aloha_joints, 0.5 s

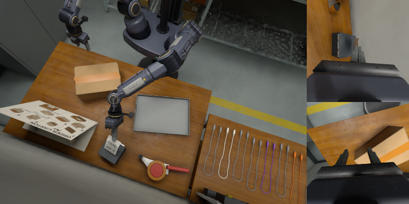R joints 15 11 -1 110 -23 55 -4, 383 -351 1022, 0 0 -100, 0 100 0, 60. L joints -11 72 18 54 -99 52 -17, 777 75 987, 75 30 -60, 64 -7 76, 0. Torso joints 564. Base. Camera 826 261 1937, -32 -9 -94, -42 90 6
[-0.188, 1.248, 0.313, 0.934, -1.731, 0.912, -0.299, 0.00, 0.267, 0.191, -0.024, 1.911, -0.404, 0.968, -0.071, 0.54, 0.564, 0.000, 0.000, 0.000]

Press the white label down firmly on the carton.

[-0.254, 1.038, 0.350, 1.358, -1.845, 0.838, -0.172, 0.00, 0.287, 0.305, 0.019, 1.776, -0.309, 1.014, -0.219, 0.18, 0.562, 0.000, 0.000, 0.000]
